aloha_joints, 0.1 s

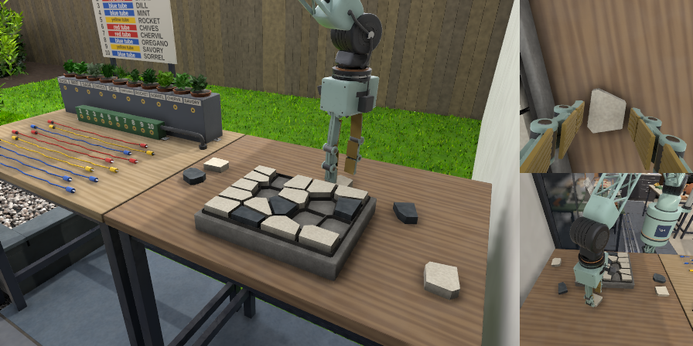R joints 35 61 71 0 49 74, 825 -552 54, -1 1 -100, 94 -33 -1, 67. Torso joints 222. Camera -16 -826 472, 76 48 -44, 53 -85 -2
[0.607, 1.070, 1.231, 0.002, 0.854, 1.300, 0.38, 0.222]

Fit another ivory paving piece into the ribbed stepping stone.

[0.608, 1.067, 1.241, 0.004, 0.840, 1.298, 0.38, 0.222]
